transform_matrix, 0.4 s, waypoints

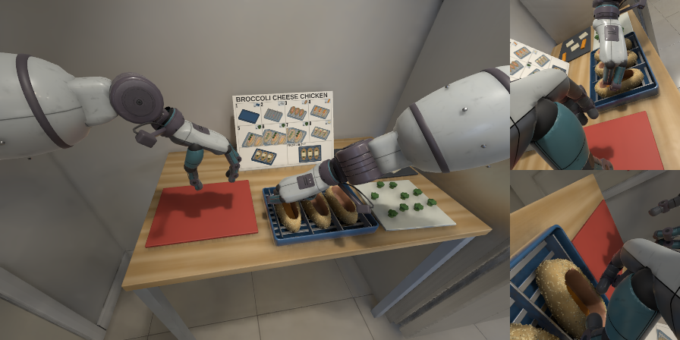R 641 -173 918, 52 3 -85, -2 100 2, 19, tips 24 30 133, 25 84 135, 9 55 85. L 639 35 1029, -1 1 -100, -29 96 1, 67, tips 22 -14 153, 30 -101 155, 6 -102 155. Base. Camera 232 -12 1369, 78 -11 -61, -14 -99 0
right matrix: -0.855 -0.019 0.518 0.641 -0.007 1.000 0.025 -0.173 -0.519 0.018 -0.855 0.918; gripper: 0.019; thumb: 0.024 0.030 0.133; index: 0.025 0.084 0.135; middle: 0.009 0.055 0.085
left matrix: -0.957 -0.291 -0.006 0.639 -0.291 0.957 0.009 0.035 0.003 0.011 -1.000 1.029; gripper: 0.067; thumb: 0.022 -0.014 0.153; index: 0.030 -0.101 0.155; middle: 0.006 -0.102 0.155
base: 0.000 0.000 0.000

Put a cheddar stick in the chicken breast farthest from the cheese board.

right matrix: -0.855 -0.019 0.518 0.644 -0.010 1.000 0.020 -0.179 -0.519 0.012 -0.855 0.946; gripper: 0.008; thumb: 0.025 0.042 0.130; index: 0.027 0.074 0.131; middle: 0.009 0.055 0.090
left gripper: 0.068
